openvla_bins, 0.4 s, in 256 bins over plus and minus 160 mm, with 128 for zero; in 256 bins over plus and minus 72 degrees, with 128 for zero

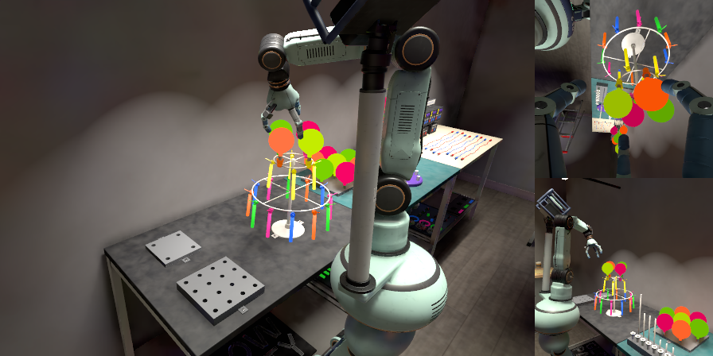R 67 -167 1079, 21 64 74, -51 -57 64, 112, tips 0 -64 146, 55 32 147, -56 32 146. Base. Camera 1579, 4 -91 -42

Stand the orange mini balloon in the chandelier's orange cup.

done
